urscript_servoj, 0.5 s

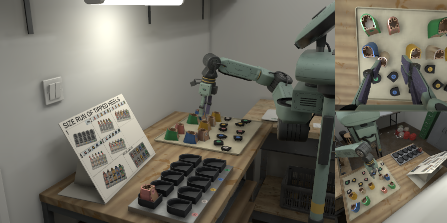R joints 77 104 -64 112 -72 100 39, 649 -123 983, 16 1 -99, 3 -100 0, 51. Torso joints 582. Base. Camera 82 1337 1451, 44 -85 -29, -89 -46 -2
servoj([1.3369, 1.8215, -1.1240, 1.9479, -1.2555, 1.7477, 0.6744])
rq_move(146)
set_torso([0.582])
set_base([0.000, 0.000, 0.0000])

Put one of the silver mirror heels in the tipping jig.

servoj([1.5022, 1.7510, -1.1860, 1.7467, -1.3493, 1.7272, 0.1783])
rq_move(133)
set_torso([0.581])
